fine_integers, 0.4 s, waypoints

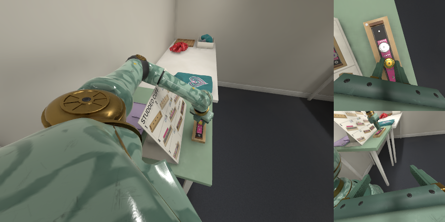R 276 -215 70, 42 81 -42, 89 -45 3, 110. L 501 361 45, 31 9 -95, 26 -96 0, 28. Base. Head 60 45. Camera 109 71 570, 35 62 -70, 87 -50 0
27637,-21510,7043,-19183,-12124,-12510,11000,50062,36053,4501,-30285,-4066,-4966,2787,0,0,0,10485,7790

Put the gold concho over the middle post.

27624,-21511,7046,-19182,-12124,-12512,11000,49996,36070,3642,-30283,-4065,-4978,2406,-1,4,3,10477,7790
